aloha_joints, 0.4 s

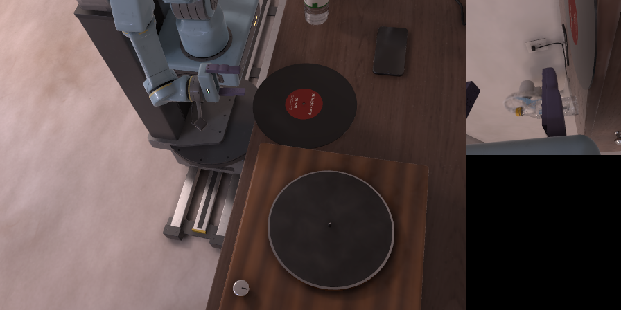R joints 86 33 -2 144 51 111 57, 266 -292 53, 100 9 0, 0 0 -100, 72. Torso joints 362. Camera 529 -875 896, -24 42 -87, 96 24 -15
[1.501, 0.576, -0.029, 2.507, 0.891, 1.943, 0.994, 0.99, 0.362]

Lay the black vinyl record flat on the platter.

[1.523, 0.699, -0.018, 2.507, 0.885, 1.928, 0.880, 0.63, 0.362]
